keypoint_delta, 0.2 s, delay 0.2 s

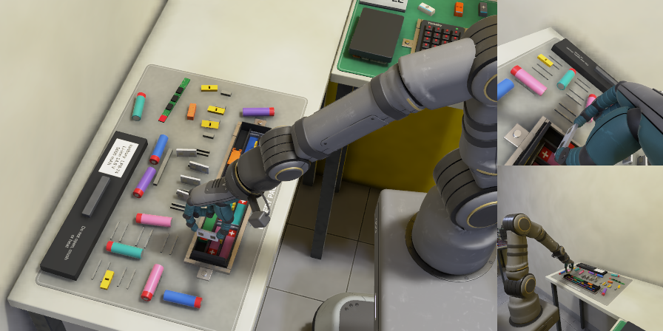R -52 990 626, -5 98 -17, -95 0 30, 19, tips 13 17 104, 12 60 105, 5 37 53. Base. Camera 1049, 1 80 61, 100 -1 0

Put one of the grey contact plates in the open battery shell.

R514512483486500501515500492t501517496i502484495m500500501 B500500500
